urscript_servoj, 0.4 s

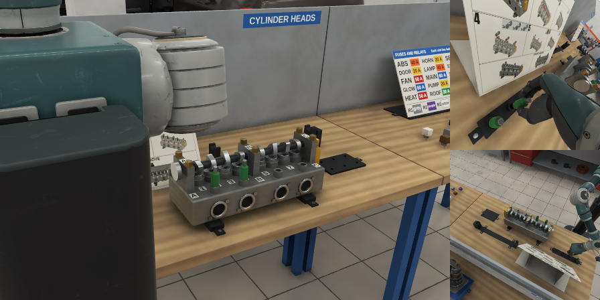R joints 80 21 -114 78 -125 84 -47, 600 -130 83, 1 1 -100, 44 -90 0, 13, tips 15 32 124, 24 60 125, 7 60 125, -9 40 60, -21 40 54. Torso joints 850. Base. Camera -388 34 640, 79 -45 -42, -49 -87 3
servoj([1.4007, 0.3748, -1.9971, 1.3621, -2.1731, 1.4637, -0.8195])
rq_move(219)
set_thumb([0.015, 0.032, 0.124])
set_index([0.024, 0.060, 0.125])
set_middle([0.007, 0.060, 0.125])
set_ring([-0.009, 0.040, 0.060])
set_little([-0.021, 0.040, 0.054])
set_torso([0.850])
set_base([0.000, 0.000, 0.0000])

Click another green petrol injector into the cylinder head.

servoj([1.5631, 0.4494, -1.9325, 1.5178, -2.0701, 1.6087, -0.8500])
rq_move(255)
set_thumb([0.016, 0.045, 0.120])
set_index([0.022, 0.053, 0.123])
set_middle([0.006, 0.053, 0.122])
set_ring([-0.010, 0.041, 0.058])
set_little([-0.021, 0.041, 0.051])
set_base([0.000, 0.000, 0.0001])
